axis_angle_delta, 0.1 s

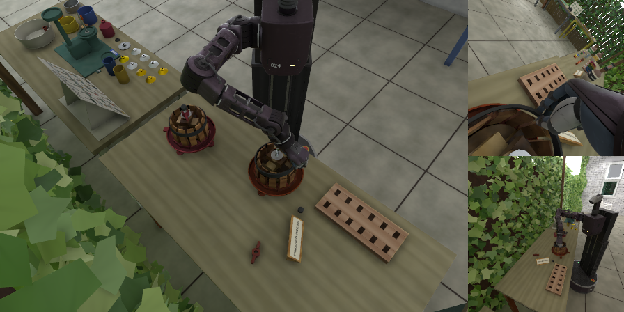R 470 47 173, 0 -5 -100, 38 92 -5, 0, tips 12 32 104, 20 45 105, 5 45 105, -9 36 47, -18 35 43. Base. Camera 1038 -55 1082, -54 -10 -83, -9 99 -7

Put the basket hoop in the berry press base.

position: 0.0 0.0 0.0; gripper: 0.0; thumb: 0.0 0.3 0.0; index: 0.0 -0.1 0.0; middle: 0.0 -0.1 0.0; ring: 0.0 0.0 0.1; little: 0.0 0.0 0.0
base: 0.0 0.0 0.0
